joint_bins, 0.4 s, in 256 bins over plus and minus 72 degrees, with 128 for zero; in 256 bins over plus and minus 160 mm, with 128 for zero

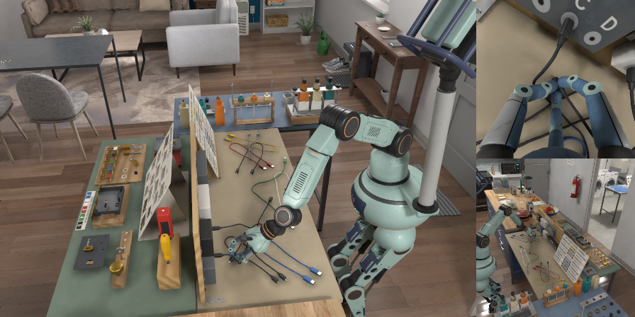R joints -31 49 92 77 -27 37, 623 281 883, 70 -4 -71, -4 -100 1, 5, tips 0 -5 145, 14 5 146, -10 7 145. Torso joints 293. Base. Camera 706 1237 1965, -9 -82 -57, -99 12 -2

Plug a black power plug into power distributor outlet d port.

127 126 130 131 127 125 0 128 128 128 128 128 128 128 128 128 128 128 128 128
